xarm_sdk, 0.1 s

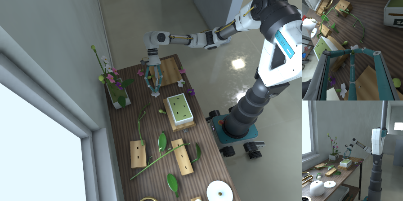R 545 -177 76, 12 71 -69, 17 -70 -69, 7, tips 0 -10 199, 10 6 199, -8 4 200. Base. Camera 575 429 1079, 1 -48 -88, -98 18 -10
arm.set_servo_cartesian([544.8, -177.4, 76.2, -135.2, -11.6, 1.8])
arm.set_gripper_position(35)
arm.move_thumb(0.0, -9.8, 198.7)
arm.move_index(10.0, 6.0, 199.0)
arm.move_middle(-7.6, 3.8, 199.6)
base.move(0.0, 0.0, 0.0)

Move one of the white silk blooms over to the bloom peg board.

arm.set_servo_cartesian([514.3, -218.0, 91.7, -152.1, -30.7, 14.7])
arm.set_gripper_position(0)
arm.move_thumb(0.0, -7.2, 198.2)
arm.move_index(5.1, 3.0, 197.4)
arm.move_middle(-2.0, 1.5, 197.9)
base.move(0.0, -0.2, 0.0)
